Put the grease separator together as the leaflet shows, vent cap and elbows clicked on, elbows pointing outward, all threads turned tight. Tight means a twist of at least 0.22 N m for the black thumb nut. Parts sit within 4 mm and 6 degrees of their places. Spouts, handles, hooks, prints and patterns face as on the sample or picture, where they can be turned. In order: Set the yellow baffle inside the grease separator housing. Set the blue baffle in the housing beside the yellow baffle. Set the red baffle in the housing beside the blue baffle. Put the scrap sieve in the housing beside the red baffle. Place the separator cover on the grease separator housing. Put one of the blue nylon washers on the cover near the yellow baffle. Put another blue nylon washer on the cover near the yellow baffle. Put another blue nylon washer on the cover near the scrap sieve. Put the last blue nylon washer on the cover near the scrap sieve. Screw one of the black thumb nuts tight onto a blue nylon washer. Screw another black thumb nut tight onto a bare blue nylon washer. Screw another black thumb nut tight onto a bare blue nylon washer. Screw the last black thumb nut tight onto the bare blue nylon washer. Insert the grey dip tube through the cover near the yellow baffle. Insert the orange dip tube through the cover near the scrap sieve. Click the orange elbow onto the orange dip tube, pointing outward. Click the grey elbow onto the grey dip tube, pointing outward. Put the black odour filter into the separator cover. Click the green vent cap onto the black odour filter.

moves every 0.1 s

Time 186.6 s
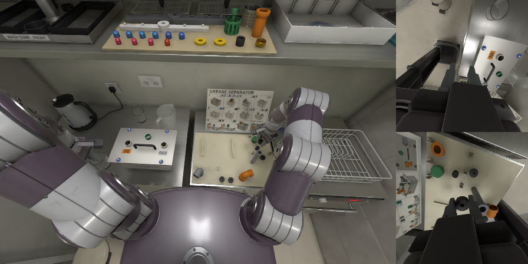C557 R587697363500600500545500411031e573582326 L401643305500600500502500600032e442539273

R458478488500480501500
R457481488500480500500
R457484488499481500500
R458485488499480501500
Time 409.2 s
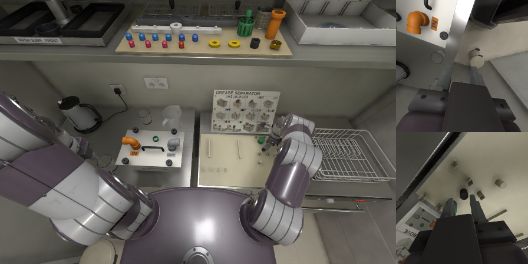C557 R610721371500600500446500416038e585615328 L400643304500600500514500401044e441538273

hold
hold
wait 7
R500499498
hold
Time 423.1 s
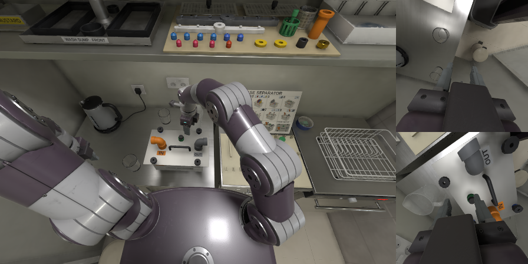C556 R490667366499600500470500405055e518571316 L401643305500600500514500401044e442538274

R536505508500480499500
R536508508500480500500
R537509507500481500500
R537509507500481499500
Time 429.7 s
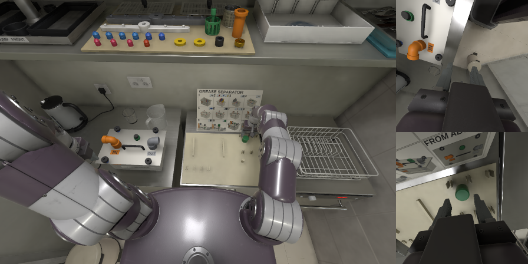C557 R580719389500600500599500489055e567617336 L401643304500600500514500401044e442538273

hold
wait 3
R501507499
R501515500
R501520499
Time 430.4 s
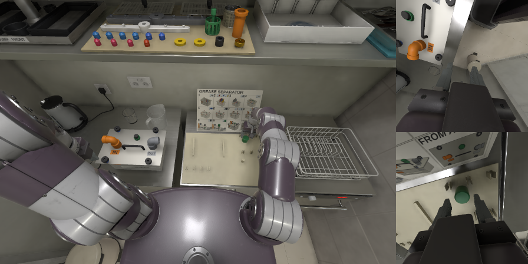C557 R580723389500600500599500489055e567621337 L401643304500600500514500401044e442538273

R500518500
R500517499
R500513499
R500508498
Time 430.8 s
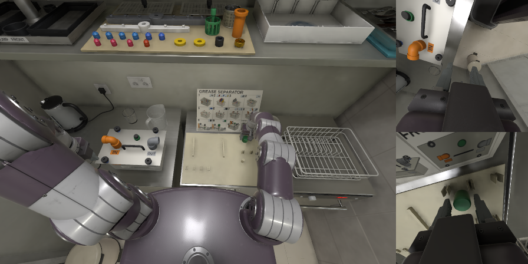C557 R580730389500600500599500489055e567629336 L401643304500600500514500401044e442538273

hold
hold
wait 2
R500499499500500500460
R500499499500500500460
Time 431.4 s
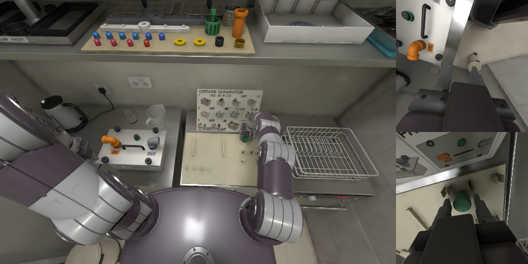C557 R580730389500600500599500489050e567630336 L401643304500600500514500401044e442538273

R500499499500500500460
R500499499500500500490
R500499499500500500490
R500499499500500500490
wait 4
R499486499
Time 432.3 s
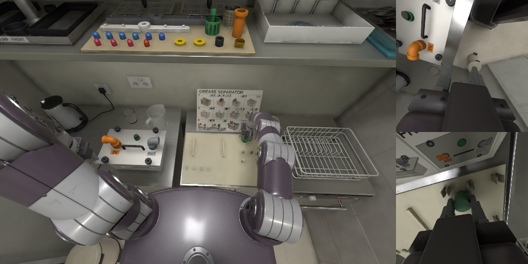C557 R580730389500600500599500489039e567630336 L401643304500600500514500401044e442538273

R498471499
R493457497500501500500
R486451495500502500500
R477449493499502500500
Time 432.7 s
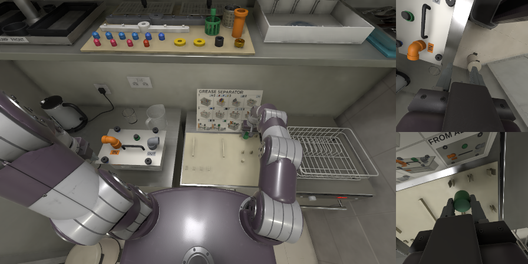C557 R578718388500600501599500488039e565612336 L400643304500600500514500401044e442538273

R471452491499503500500
R465457490499504500500
R461461489499505500500
R458465487499505501500
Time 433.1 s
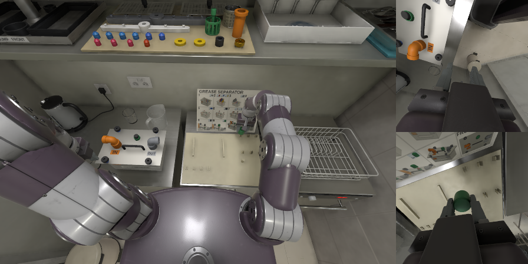C557 R564697385501600501598499482039e557593333 L401643304500600500514500401044e442538273

R456467487499505501500
R455470487499505501500
R453473486499505500500
R451476486500505500500
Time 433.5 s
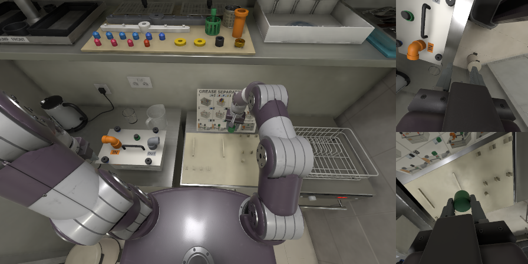C557 R545685380501600500597499475039e546581329 L401643304500600500514500401044e442538273

R450477486500506501500
R450479485500506501500
R450481485499506501500
R450482485499506501500
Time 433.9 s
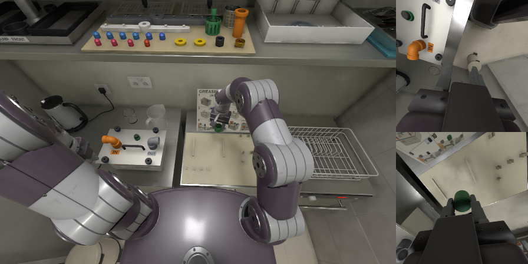C557 R525677374501600500595499467039e535573323 L401643304500600500514500401044e442538273

R451483486500505501500
R459486488500504500500
R470489491500504500500
R484494495
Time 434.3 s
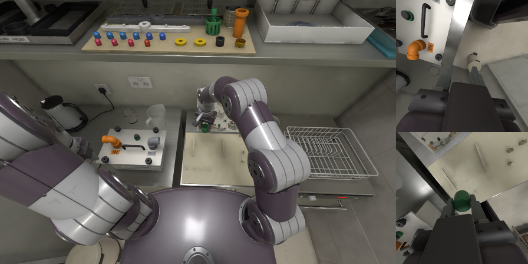C556 R507671370501600500592499461039e526570319 L401643305500600500514500401044e442538274

hold
hold
hold
R501499498
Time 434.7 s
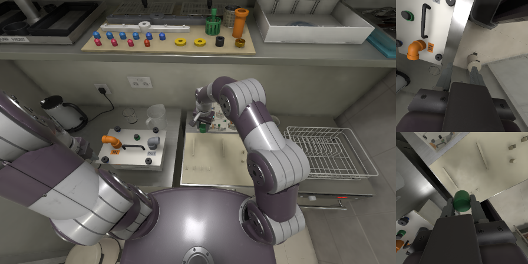C557 R506671369501600500592499460039e526570318 L401643305500600500514500401044e442538273

hold
B500503500
B500511500
B500522500
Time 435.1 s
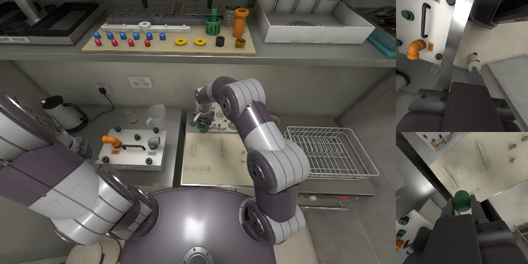C557 R505671369500600500592500460039e524570318 L400642305500600500514500401044e440538274

B500534500
B500544500
B500552500
B500558500
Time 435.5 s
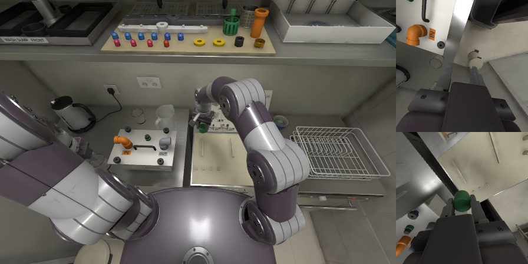C557 R505671369500600500592500460039e521570318 L400643304500600500514500401044e437539274

B500562500
B500562500
B500560500
B500555500
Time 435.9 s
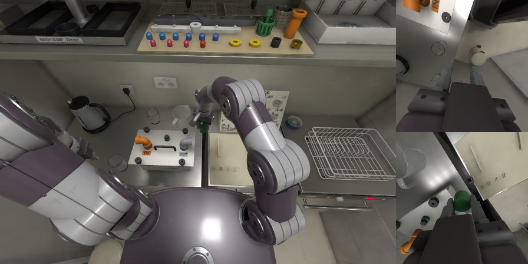C557 R506671369501600500592499460039e523570318 L401643305500600500514500401044e439538274

B500549500
R503499499500500501500 B500540500
B500529500
B500518500
